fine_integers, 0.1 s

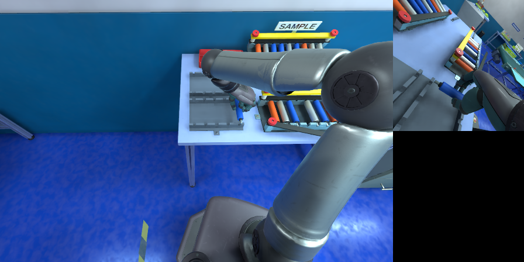R 471 174 53, 0 0 -100, 35 -94 -1, 18, tips 15 31 124, 24 64 125, 6 64 125, -10 41 59, -21 40 53. Base. Camera 7 178 573, 50 18 -85, 34 -94 0
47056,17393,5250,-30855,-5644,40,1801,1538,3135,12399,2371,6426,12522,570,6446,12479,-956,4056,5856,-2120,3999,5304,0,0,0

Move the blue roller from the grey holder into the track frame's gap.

44889,15710,7894,-30892,-5652,431,296,1743,5065,11775,2245,5348,12210,596,5572,12123,-1009,4147,5685,-2093,4051,5205,-6,5,-1
